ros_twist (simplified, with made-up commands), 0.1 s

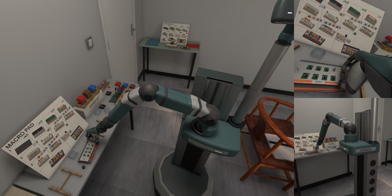R 315 -654 781, 35 -5 -93, -11 -99 1, 3, tips 12 33 108, 19 58 110, 7 45 63. Base. Camera 696 -68 1691, -69 -31 -65, -41 91 1

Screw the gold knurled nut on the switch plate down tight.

twist: {linear: {x: 0.000, y: 0.000, z: 0.000}, angular: {x: 0.00, y: -0.03, z: -0.01}}
gripper: {position: 0.000}
thumb: {thumb_x: 0.000, thumb_y: 0.000, thumb_z: 0.000}
index: {index_x: 0.000, index_y: 0.000, index_z: 0.000}
middle: {middle_x: 0.000, middle_y: 0.000, middle_z: 0.000}
cmd_vel: {linear: {x: 0.000, y: 0.000}, angular: {z: 0.00}}
